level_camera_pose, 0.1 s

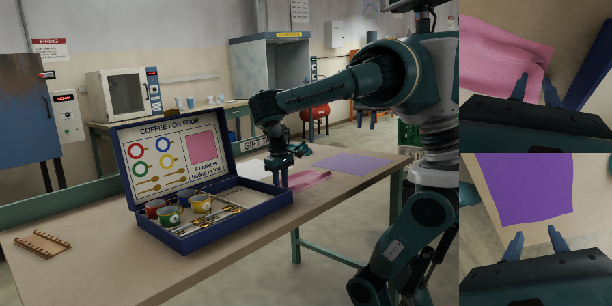R 591 305 1496, -8 99 -6, -63 -1 78, 50. L 152 436 1177, 2 100 3, -77 3 -64, 32. Base. Camera 449, -2 24 97, 100 10 0
R648576624492599494437499578050 L538609544502600503423503436032 B500500500

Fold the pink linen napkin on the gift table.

L538610544502600502424503436032
